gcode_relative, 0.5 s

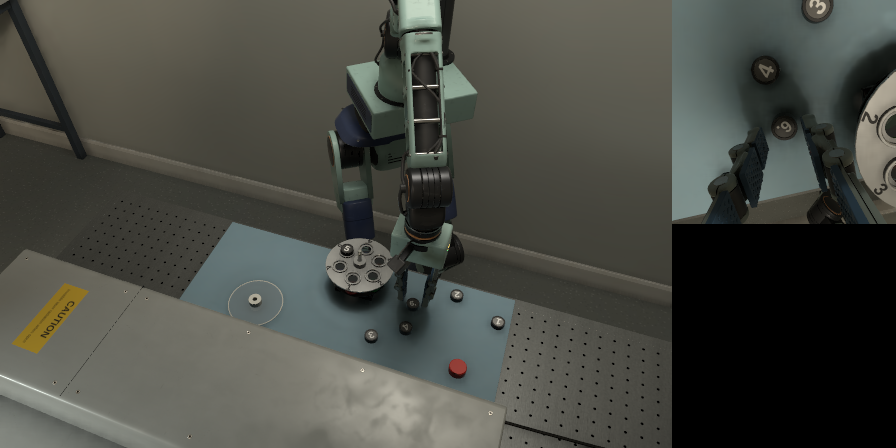R 540 -172 46, 0 0 -100, -61 -79 0, 35. Camera 1124 -484 941, -66 18 -73, 29 96 -2

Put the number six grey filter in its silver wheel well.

G91 G1 X0.6 Y-0.1 Z-18.2 A0.2 B0.0 C-0.2 S13.6
